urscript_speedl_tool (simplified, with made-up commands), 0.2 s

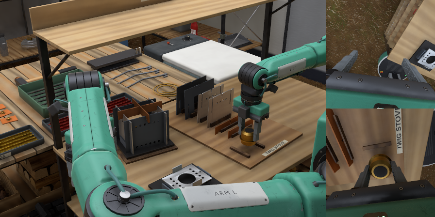R 263 750 1219, 0 100 0, 67 0 -74, 49. L -173 594 824, 0 100 0, 58 0 81, 110. Base. Camera 820, -1 47 88, 100 2 0

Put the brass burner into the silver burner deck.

right: speedl(in_tool([0.002, 0.001, -0.011, 0.00, 0.00, 0.00]), a=5)
right: rq_move(163)
left: speedl(in_tool([0.000, 0.000, 0.000, 0.00, 0.00, 0.00]), a=5)
left: rq_move(0)
set_base([0.000, 0.000, 0.00])
